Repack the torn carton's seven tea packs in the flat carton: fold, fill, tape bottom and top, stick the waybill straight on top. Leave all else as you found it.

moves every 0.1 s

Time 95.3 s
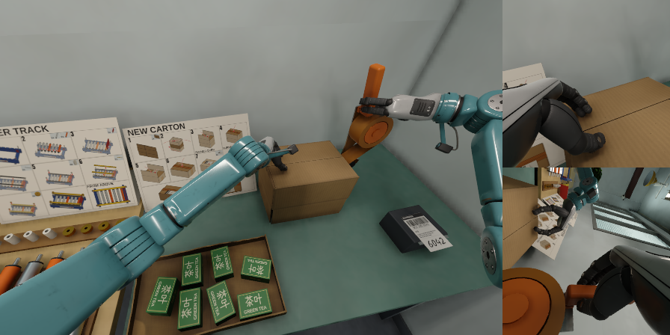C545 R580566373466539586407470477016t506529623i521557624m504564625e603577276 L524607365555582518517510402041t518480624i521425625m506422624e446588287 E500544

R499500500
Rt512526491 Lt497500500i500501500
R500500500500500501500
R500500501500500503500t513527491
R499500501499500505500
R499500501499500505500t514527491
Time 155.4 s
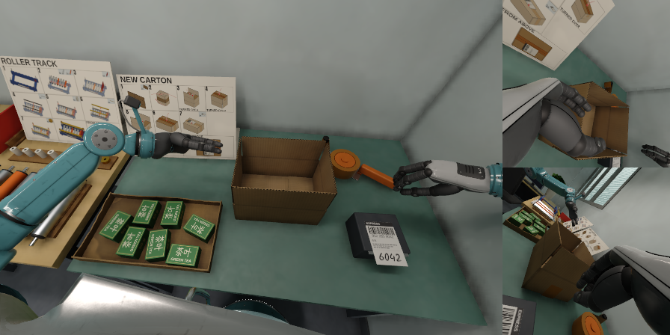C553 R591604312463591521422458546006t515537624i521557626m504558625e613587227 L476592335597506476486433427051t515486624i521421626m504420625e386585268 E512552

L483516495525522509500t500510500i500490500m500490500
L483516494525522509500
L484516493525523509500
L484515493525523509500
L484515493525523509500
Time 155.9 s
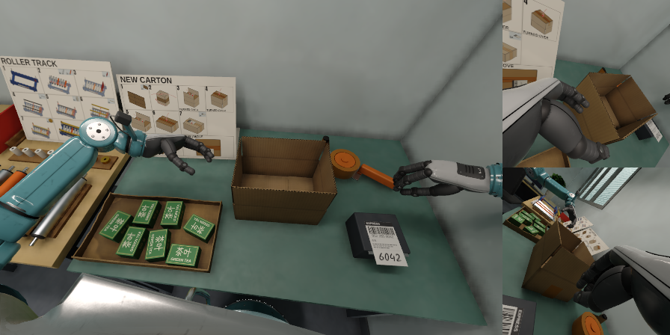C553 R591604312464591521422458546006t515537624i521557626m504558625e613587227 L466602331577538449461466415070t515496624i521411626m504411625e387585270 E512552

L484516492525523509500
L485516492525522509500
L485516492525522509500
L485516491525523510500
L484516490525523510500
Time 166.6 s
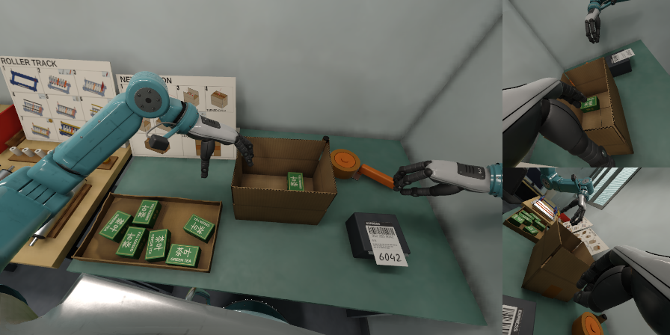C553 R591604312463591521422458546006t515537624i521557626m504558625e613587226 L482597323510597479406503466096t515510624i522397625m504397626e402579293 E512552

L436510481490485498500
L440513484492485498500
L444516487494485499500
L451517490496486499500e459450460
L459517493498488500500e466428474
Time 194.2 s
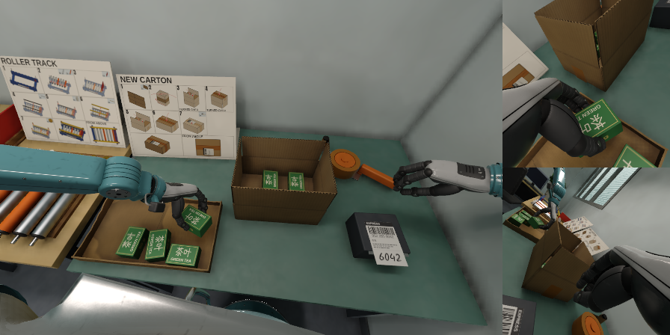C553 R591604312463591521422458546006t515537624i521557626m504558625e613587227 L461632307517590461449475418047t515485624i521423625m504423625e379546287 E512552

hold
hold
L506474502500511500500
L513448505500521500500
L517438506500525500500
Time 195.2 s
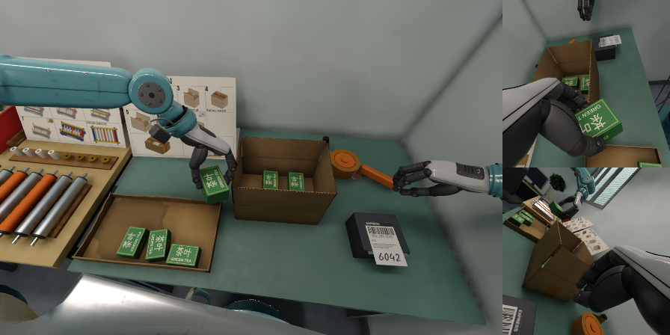C553 R591605312464591521422458546006t515537624i521557626m504558625e613587227 L481598316489591459409475469047t515485624i521423625m504423625e395531303 E512552

L557491524500526500500
L559496524500526500500e574504533
L555502522500524500500
L548508519501521499500
L536518514501516499500
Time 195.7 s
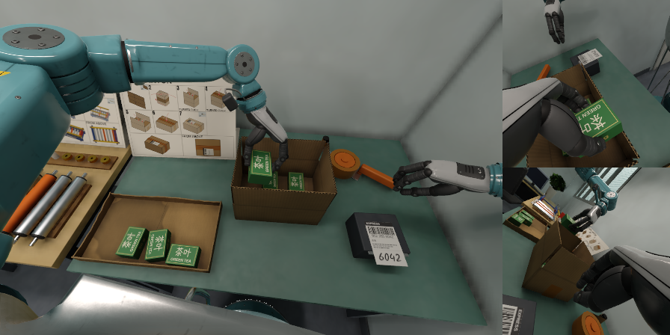C553 R591604312464591521422458546006t515537624i521557626m504558625e613587227 L506597326473590466404475508047t515485624i521423625m504423625e432535318 E512552

L524528509501511500500
L512539504501506500500
L503547500e511525498
L498552498e506526497
L497553497e506527496
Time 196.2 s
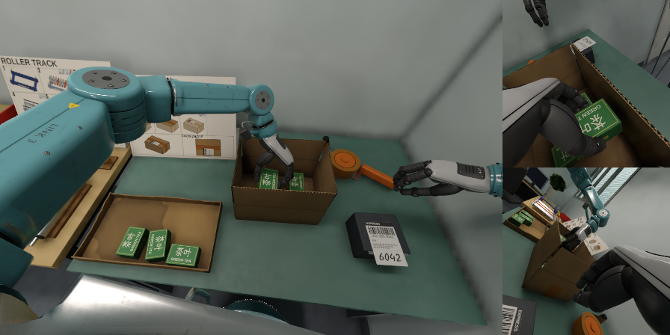C553 R591604312464591521422458546006t515537624i521557626m504558625e613587227 L513621328470590469405475518047t515485624i521423625m504423625e445548317 E512552

L497550496e507528495
L497546497e508527493
L498540499e510524492
L499534500
L501526500
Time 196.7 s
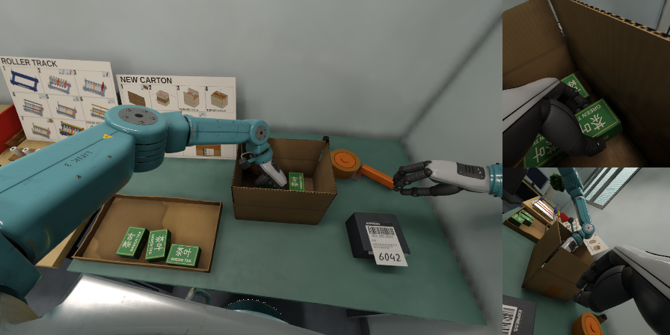C553 R591604312464591521422458546006t515537624i521557626m504558625e613587227 L512642327470590469405475518047t515485624i521423625m504423625e450562313 E512552

L500519500t501488499i499508499m500505499
L500510499t500496500i500503500m500502500
Lt500501500i500499500m500499500
L500501500t500501500i500498500m500498500
Lt500501500i500498500m500498500
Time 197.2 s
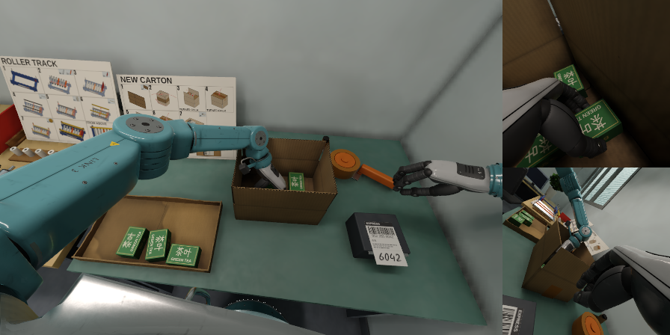C553 R591604312464591521422458546006t515537624i521557626m504558625e613587227 L512647327471591470405475518051t515487624i521422625m504422626e452566312 E512552

Lt500502500i500498500m500497500
Lt500504500i500495500m500494500
Lm500493500
Lt500502500m500493499
hold
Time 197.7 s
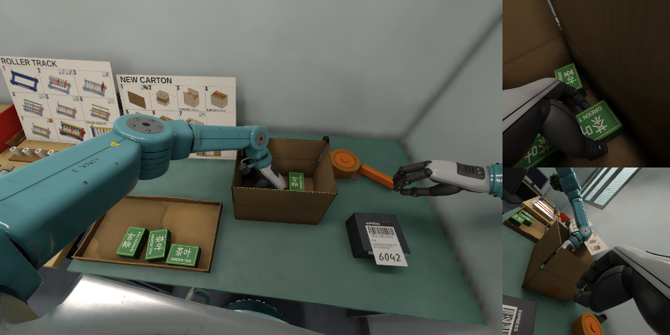C553 R591605312463591521422458546006t515537624i521557626m504558625e613587227 L512647327471591470405475518060t515491624i521417625m504415625e452566312 E512552

Lt500499500m500498499
Lm500501500
Lm500502501
hold
Lm500502500
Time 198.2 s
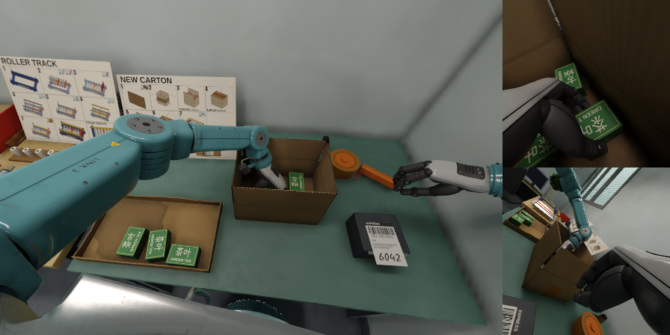C553 R591604312464591521422458546006t515537624i521557626m504558625e613587227 L512647327470591470405475518060t515490624i521417625m504415626e452566312 E512552

L500497500
L500481500
L500462501
L501448502e484466512
L502442502e487463511
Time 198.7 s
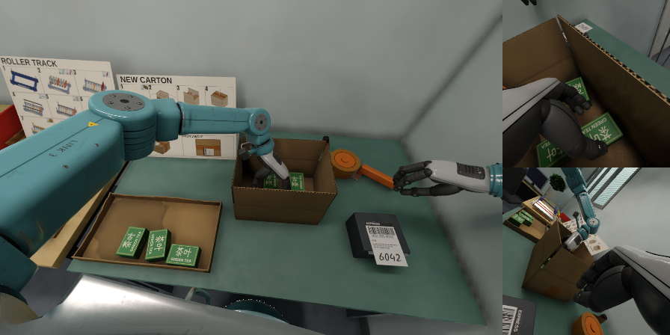C553 R591604312463591521422458546006t515537624i521557626m504558625e613587227 L512630327470591470405475518059t515490624i521417625m504416625e447557315 E512552

L502438503e489463508
L500436503500500500500t500503500i500497500m500497500e489464506
L492442500502500498500t500506500i500494500m500494500e477465503
L482452495505500496500e464469500
L467466491509500493500e445474494
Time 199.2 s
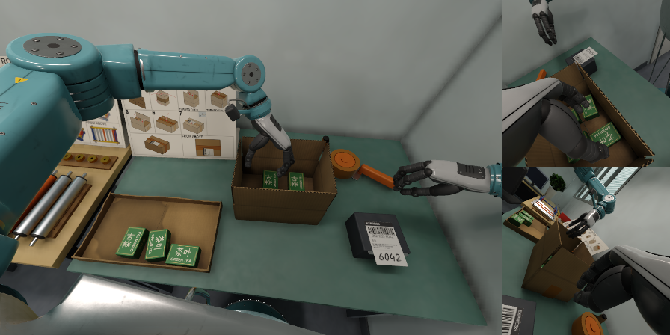C553 R591604312463591521422458546006t515537624i521557626m504558625e613587227 L509602327473593474404477517069t515495625i521412625m504411625e435538318 E512552

L454478486513500491500
L441490481516500489500
L434499477517500488500
L432506475515500489500
L435511475513500490500e428510438
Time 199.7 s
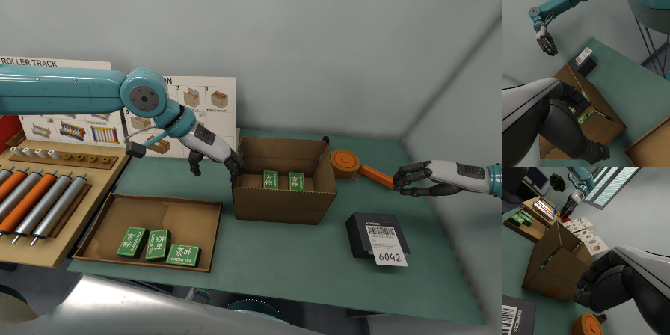C553 R591605312463591522422458546006t515537624i521557626m504558625e613587227 L475599318495600504401494511071t515496625i521411625m504410625e392534301 E512552

L439517476510500493500
L442521477507501495500
L444525478503501498500
L446528480
L447531480500500501500
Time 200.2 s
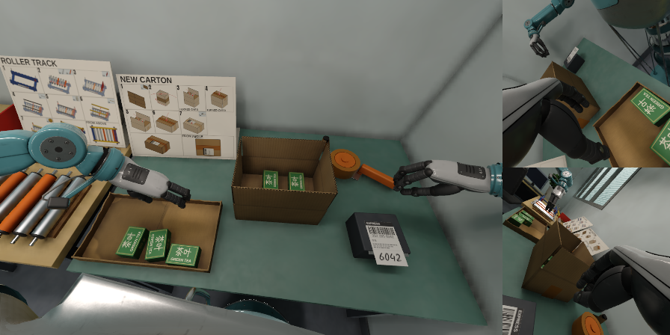C553 R591604312463591522422458546006t515537624i521557626m504558625e613587227 L445611307502599514401501512071t515496625i521411625m504410625e368540267 E512552

L448532480
L448532480500501501500
L448531480
L449531480e497501470
L452529482500501500500e498504475
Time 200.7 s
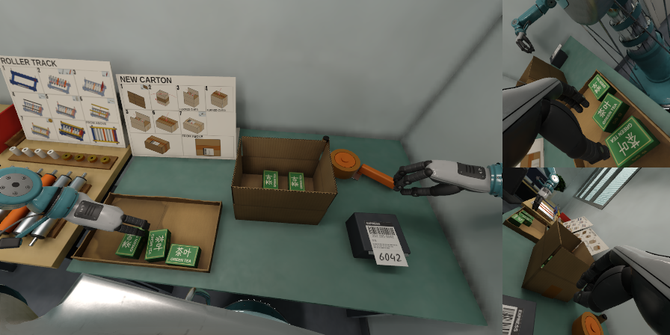C553 R591604312463591521422458546006t515537624i521557626m504558625e613587227 L417628297502599514401500512071t515496625i521411625m504410625e364540246 E512552

L470518489
L489506496
hold
hold
L501513503t500497500i500503500m500503500e500499516
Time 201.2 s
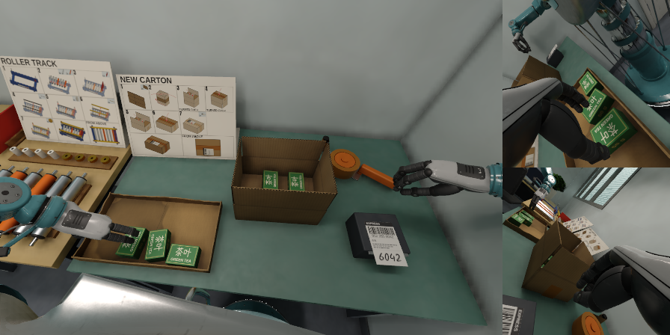C553 R591604312463591521422458546006t515537624i521557626m504558625e613587227 L412631295502599514401500513071t515496625i521411625m504410625e364541243 E512552

L502526505t500498500i500502500m500501500e500499531
L503530506t501492500i500505500m500503500e502500535
L502528504t501500500i500501500m500500501e504503531
L501525502t500494500i500505500m500503500
L500522500t500501500i500499500m500502500
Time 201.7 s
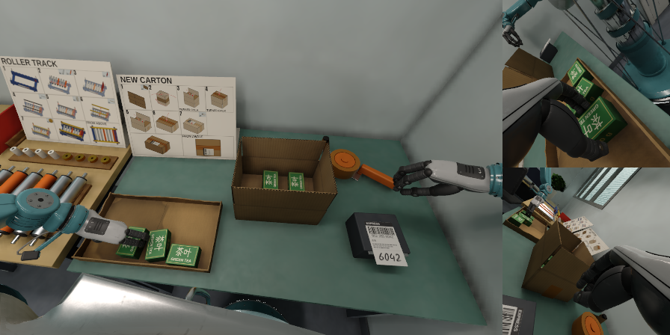C553 R591604312464591521422458546006t515537624i521557626m504558625e613587227 L413646297502599514401500513061t515491625i521416625m504414625e366542259 E512552

L500514500i500499500
Li500498500
hold
Lt500498500i500503500m500503500
Lt500496500i500505500m500505500
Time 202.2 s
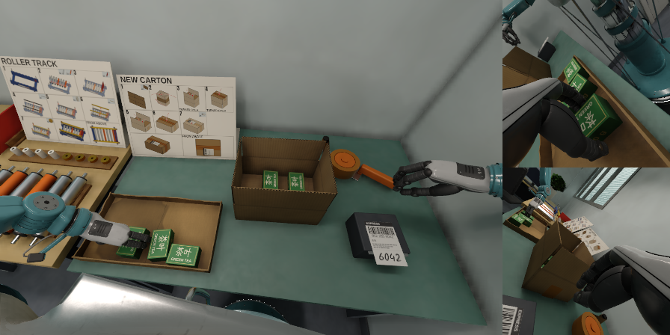C553 R591605312464591521422458546006t515537624i521557626m504558625e613587227 L413649297502599514401500513061t515491625i521416625m504416625e367543262 E512552

Li500505500m500505500
Lt500496500i500505500m500505500
Lt500496500i500505500m500505500
Lt500496500i500505500m500505500
Lt500496500i500505500m500505500
Lt500497500i500502500m500501500
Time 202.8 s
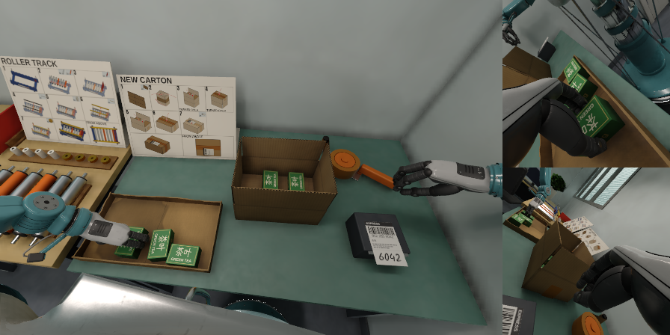C553 R591605312464591521422458546006t515537624i521557626m504558625e613587227 L413649297502599514401500513049t515487625i521423625m504423626e367543262 E512552

Lt500490499i500504499m500502499
Lt501484498i500508499m500503499
L500498500t501483498i500509499m500504499
L500485500t501483497i500511498m500507498
Re500501500 L500470500e495489478
L499463500i499512498e495486474
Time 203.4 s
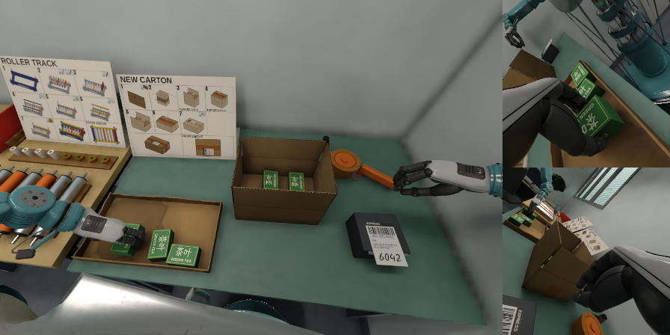C553 R591604312463591521422458546006t515537624i521557626m504558625e613587227 L413640297502599514401500513047t516485624i521424625m504423625e365541256 E512552

L499465499m500507499
L500478501
L500492500499500500500
hold
hold
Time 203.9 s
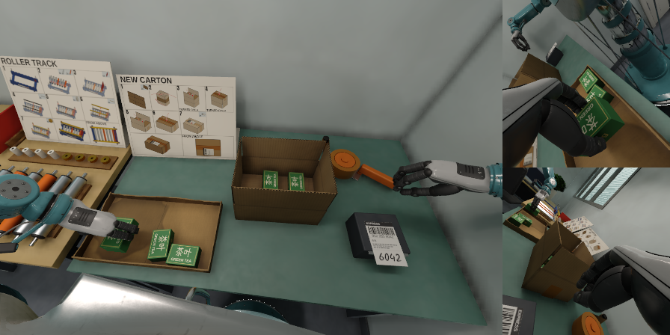C553 R591605312464591521422458546006t515537624i521557626m504558625e613587227 L413632297502599514401500513047t516485624i521424625m504424625e364538250 E512552

L523487509
L544473517
L553466521500499500500
L553466521
L553467520
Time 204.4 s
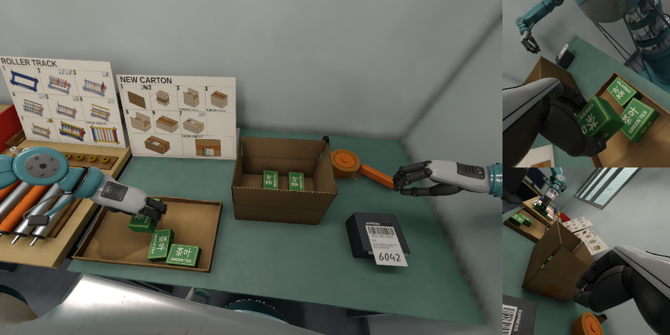C553 R591605312464591521422458546006t515537624i521557626m504558625e613587227 L433620305501599514401500512047t516485624i521424625m504424625e366539259 E512552

L553467520
L553467521500499500500
L553468521
L554472521500499499500e527502551
L555477521500499499500
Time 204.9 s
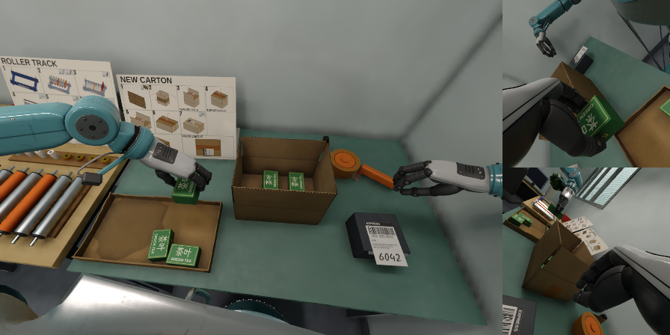C553 R591604312464591521422458546006t515537624i521557626m504558625e613587227 L465602317501599514401500511047t516485624i521424625m504424625e376542282 E512552

L557482522
L558487522
L559491522
L560495522500499499500e551498539
L561497523
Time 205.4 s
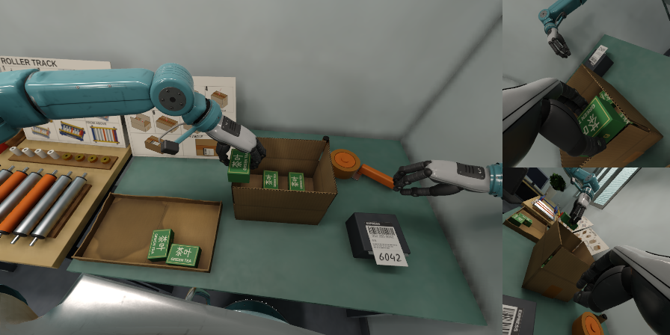C553 R591604312464591521422458546006t515537624i521557626m504558625e613587227 L497596328501599513401500510047t516485624i521424625m504424625e401542307 E512552

L561498523
L561498523
L559500522501499500500
L554505521e556503510
L547512519t499483498i500510499e550506505
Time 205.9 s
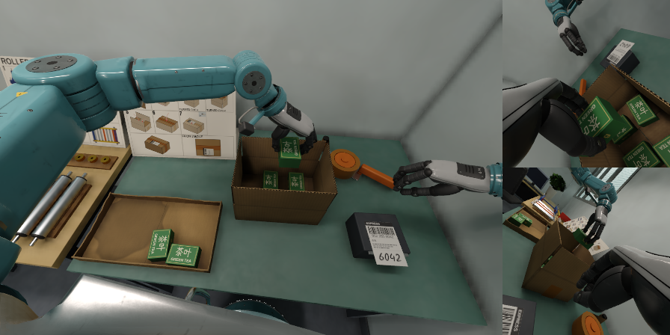C553 R591604312464591521422458546006t515537624i521557626m504558625e613587227 L528597339500599513400499510047t516485624i521424625m504424625e433543318 E512552

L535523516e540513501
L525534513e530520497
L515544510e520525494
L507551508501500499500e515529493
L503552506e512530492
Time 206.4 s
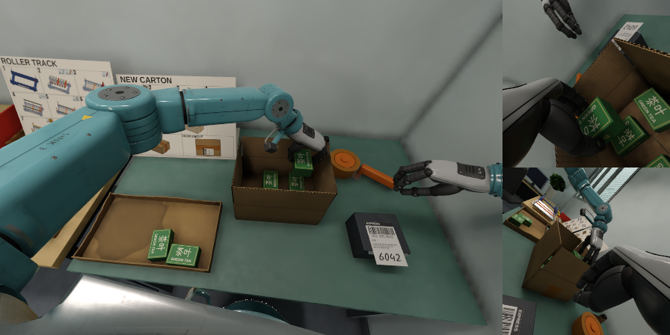C553 R591604312464591521422458546006t515537624i521557626m504558625e613587227 L539614344501599513400500510047t514485625i521424626m504424625e449554316 E512552

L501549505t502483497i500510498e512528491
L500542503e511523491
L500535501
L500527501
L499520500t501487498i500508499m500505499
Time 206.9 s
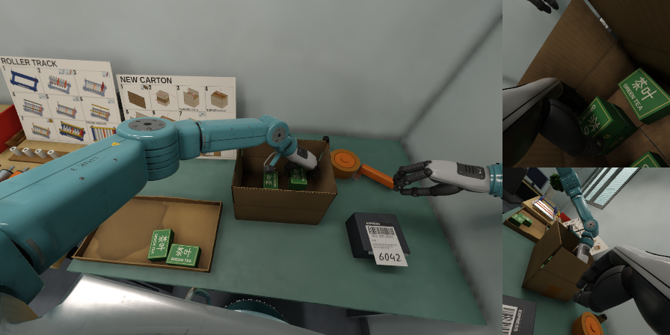C553 R591604312464591521422458546006t515537624i521557626m504558625e613587227 L539636345501599513400500510047t515485624i521424625m504424625e455566311 E512552

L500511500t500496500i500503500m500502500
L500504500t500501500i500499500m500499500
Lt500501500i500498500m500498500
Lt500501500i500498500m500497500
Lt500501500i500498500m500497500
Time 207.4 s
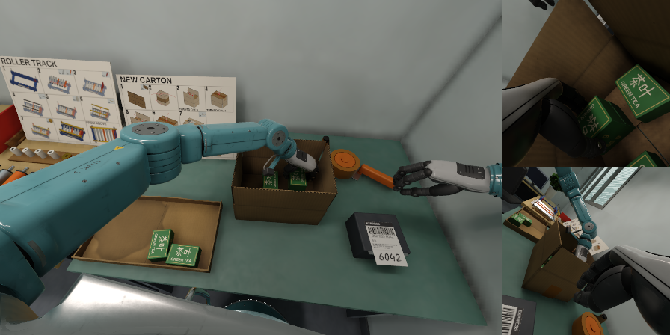C553 R591605312463591521422458546006t515537624i521557626m504558625e613587227 L539638345502599514400500510052t515488624i521422625m504421625e456568310 E512552

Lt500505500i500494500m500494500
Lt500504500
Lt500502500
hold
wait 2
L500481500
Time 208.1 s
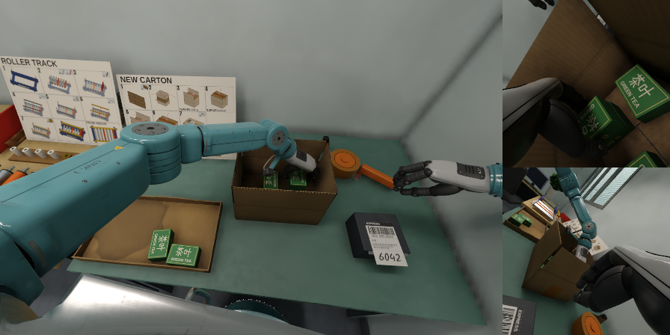C553 R591604312464591521422458546006t515537624i521557626m504558625e613587227 L539638345502599514400500510060t515491624i521416625m504416625e456568310 E512552

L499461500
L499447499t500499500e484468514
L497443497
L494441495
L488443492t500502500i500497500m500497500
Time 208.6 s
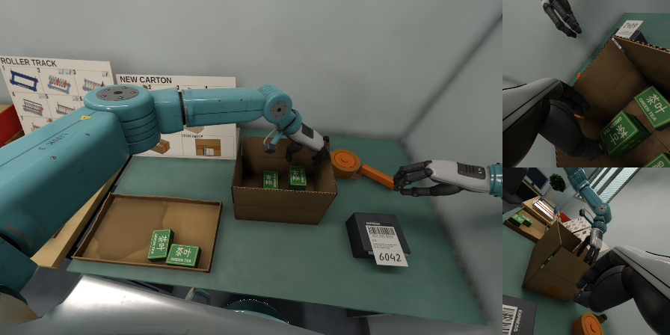C553 R591604312463591521422458546006t515537624i521557626m504558625e613587227 L538612344502599514400500509060t515490624i521416625m504416625e448552316 E512552

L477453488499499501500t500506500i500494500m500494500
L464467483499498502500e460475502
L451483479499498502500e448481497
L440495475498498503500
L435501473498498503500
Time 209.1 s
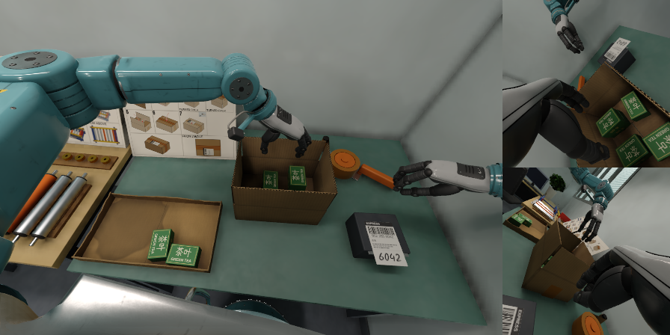C553 R591604312463591521422458546006t515537624i521557626m504558625e613587227 L517596335498599514400497506071t515496624i521411625m504410625e424542316 E512552

L433502473498498504500
L433503472498498504500
L434504472498498503500e442496466
L436508472498497503500
L440512473498497503500
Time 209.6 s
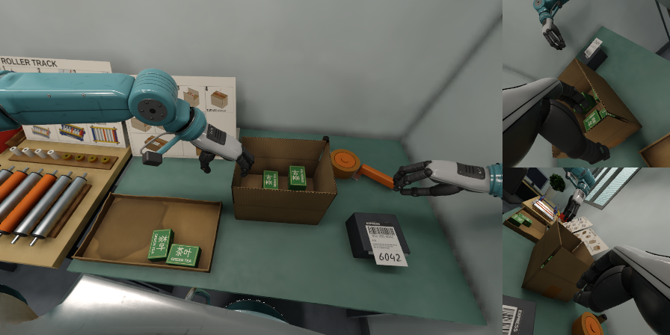C553 R591604312463591522422458546006t515537624i521557626m504558625e613587227 L485597322494599512400493503071t515496624i521411625m504410625e392540301 E512552

L444519473498498503500
L448525473499498502500
L452532473499497501500
L455537474499497501500
L458539474499497501500
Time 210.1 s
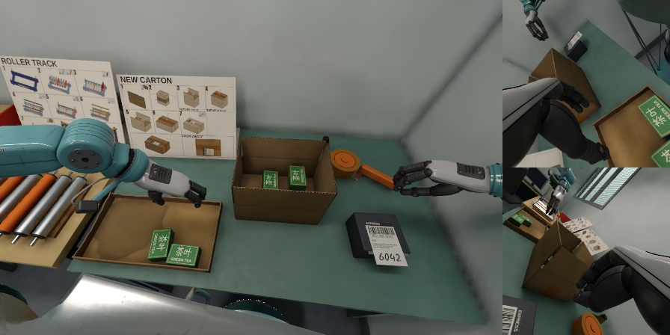C553 R591604312463591522422458546006t515537624i521557626m504558625e613587227 L454612307490599510401490497071t515496624i521411625m504410625e372543276 E512552

L459540474500497501500
L459540474500498501500
L461538475500498500500
L475524484
hold
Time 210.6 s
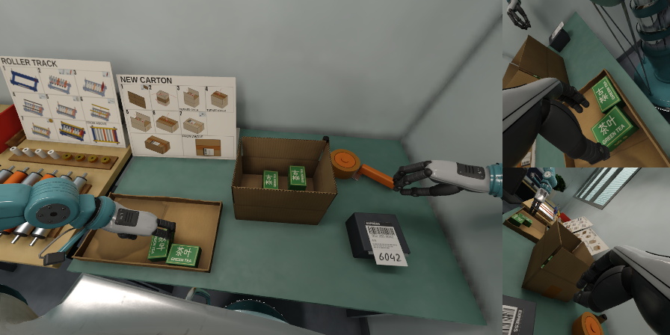C553 R591604312463591522422458546006t515537624i521557626m504558625e613587227 L435631295490599510401490493071t515496624i521411625m504410625e366540259 E512552

hold
hold
hold
hold
L500510503
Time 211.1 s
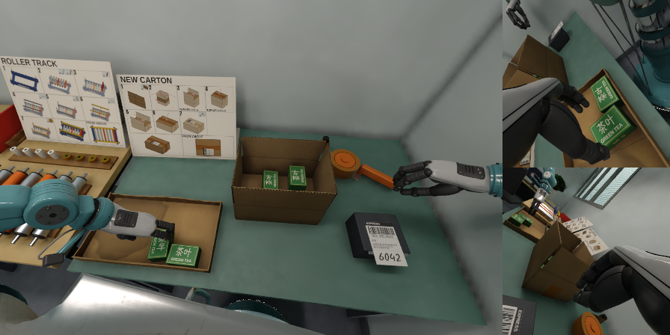C553 R591604312464591521422458546006t515537624i521557626m504558625e613587227 L434631295489599510401490493071t515496624i521411625m504410625e366540259 E512552

L499520505500499500500
L499521504
L499518502
L499515501
L499513500
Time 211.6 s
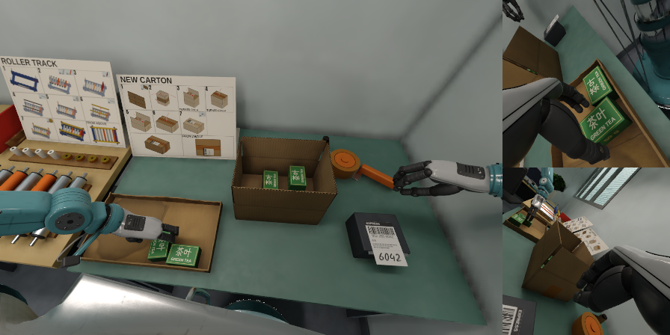C553 R591604312464591521422458546006t515537624i521557626m504558625e613587227 L434641296489599510401490492071t515496624i521411625m504410625e368544265 E512552

L495507500
L491502500
L487500499
L487500499
L487500499
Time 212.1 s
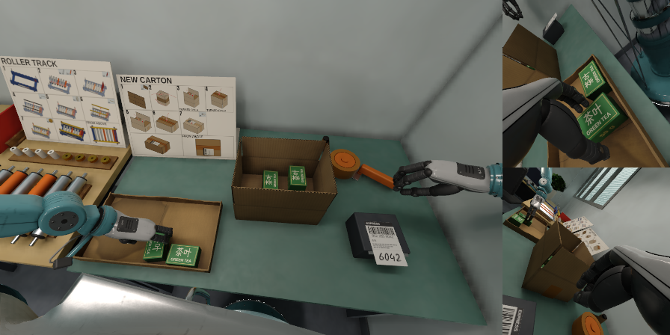C553 R591604312464591521422458546006t515537624i521557626m504558625e613587227 L429642296489599510401490492071t515496624i521410625m504410625e367543263 E512552

L489501499
L494506498
L500512497
L504514496
L504513496
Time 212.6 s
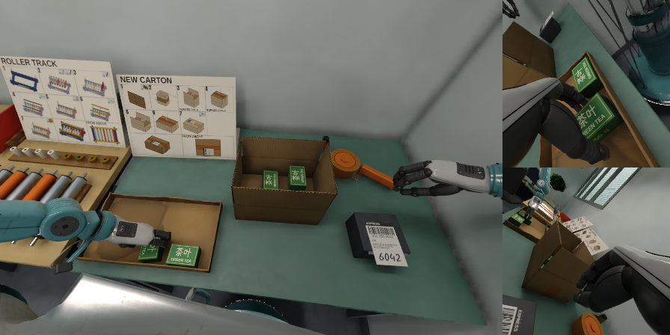C553 R591605312464591521422458546006t515537624i521557626m504558625e613587227 L427647294489599510401490492071t515496624i521410625m504410625e367544264 E512552

L503508498
hold
L500500500
Lt501497500i500503500m500503500
Lt501495500i500505500m500505500
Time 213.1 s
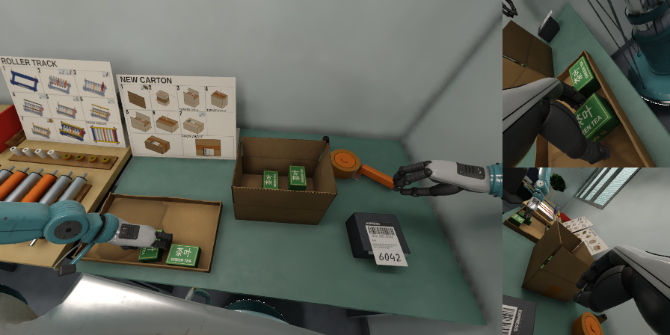C553 R591604312464591521422458546006t515537624i521557626m504558625e613587227 L428649294489599510401490492069t515495624i521412625m504411625e368545265 E512552

Li500505500
Lt500495500i500505500m500505500
Lt500496500i500505500m500505500
Lt500496500i500505500m500505500
Lt500496500i500505500m500505500
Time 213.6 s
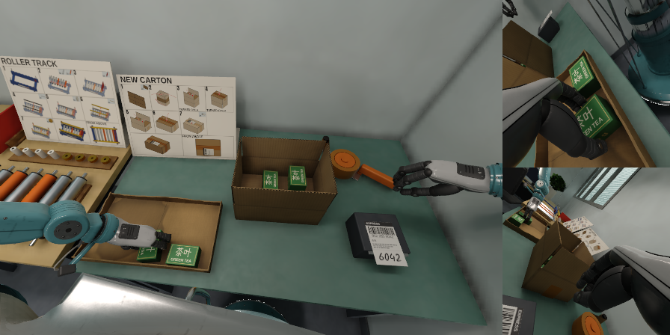C553 R591604312464591521422458546006t515537624i521557626m504558625e613587227 L428649294489599510401490492055t515489624i521419625m504419625e368545265 E512552

Lt500496500i500505500m500505500
Lt500496500i500505500m500505500
Lt500501500i500501500m500502500
Lt500494500i500503500
Lt500488499i500506499m500503499
L500498500t501482498i500509499m500504499
L500485500t501484498m500505499
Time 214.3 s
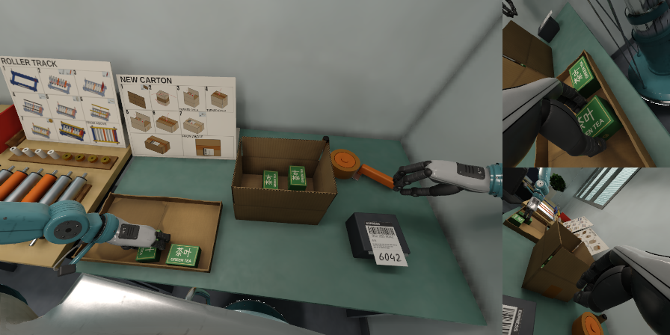C553 R591604312464591521422458546006t515537624i521557626m504558625e613587227 L428649294489599510401490492048t515486625i521423625m504422625e368545265 E512552

L500470500t501483497i500511498m500507498
L500462500e494485474
L500465500e494489475
L500478500e496495485
Le499499495
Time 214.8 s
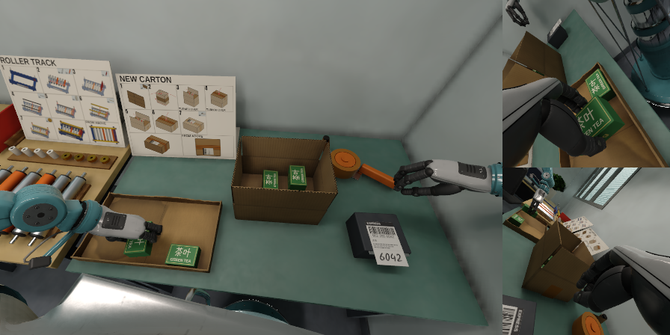C553 R591604311463591521422458546006t515537624i521557626m504558625e613587227 L427632294489599510401490492047t516485624i521423625m504423625e365538254 E512552

hold
hold
L520483511500501500500
L539466522500502500500
L547459527500503501500
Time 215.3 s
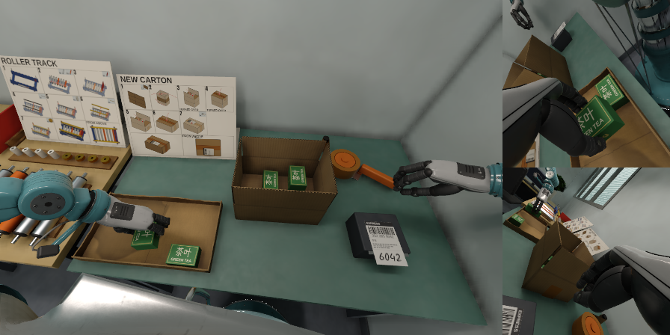C553 R591604312464591521422458546006t515537624i521557626m504558625e613587227 L436625299489599510401490493047t516485624i521423625m504423625e366540259 E512552

L547460527500503500500
L547460526500503500500
L547461526500503500500
L549465527500502500500e528496553
L550470528500502499500
